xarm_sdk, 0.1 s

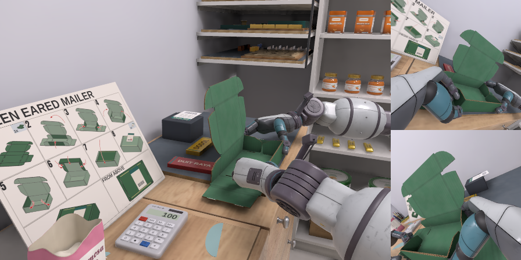R 635 -85 45, -1 89 -45, 100 1 1, 119, tips 18 -18 148, 30 135 150, 7 131 153. L 574 133 52, 0 -88 -48, -100 -1 1, 20, tips 21 -36 153, 29 -74 152, 5 -80 154. Base. Camera 404 890 422, 41 -86 -31, -90 -43 1
right.set_servo_cartesian([635.4, -85.0, 44.9, 179.3, -63.4, 91.4])
right.set_gripper_position(850)
right.move_thumb(18.0, -18.4, 148.1)
right.move_index(29.7, 135.2, 149.7)
right.move_middle(6.8, 131.3, 152.9)
left.set_servo_cartesian([573.9, 133.5, 51.9, 179.3, -61.6, -89.1])
left.set_gripper_position(144)
left.move_thumb(21.5, -36.1, 153.1)
left.move_index(29.1, -73.5, 152.2)
left.move_middle(5.2, -79.8, 154.4)
base.move(0.0, 0.0, 0.0)

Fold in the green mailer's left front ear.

right.set_servo_cartesian([634.0, -80.3, 43.4, 179.8, -63.6, 91.2])
right.set_gripper_position(830)
right.move_thumb(19.4, -1.5, 151.2)
right.move_index(29.0, 114.4, 155.2)
right.move_middle(6.3, 123.4, 153.2)
left.set_servo_cartesian([573.4, 102.2, 50.9, 179.1, -61.6, -89.1])
left.set_gripper_position(147)
left.move_thumb(21.5, -39.6, 152.6)
left.move_index(30.1, -77.7, 154.2)
left.move_middle(5.7, -78.9, 154.4)
base.move(-0.1, 0.1, 0.0)
